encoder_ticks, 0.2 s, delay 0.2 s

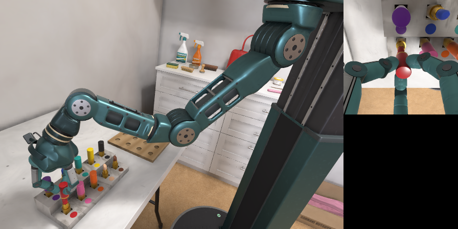R joints -10 37 77 13 -76 162, 623 117 121, 0 0 -100, -88 -48 0, 14, tips 0 -12 152, 15 9 152, -14 8 151. Torso joints 632. Base. Camera 422 490 551, -15 -88 -46, -99 11 12
1937,2475,2922,2191,1182,3895,14,0,-12,152,15,9,152,-14,8,151,632,0,0,2048

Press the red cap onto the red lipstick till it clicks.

1923,2479,2904,2161,1194,3895,0,1,4,143,-10,-5,135,8,0,138,632,0,0,2048
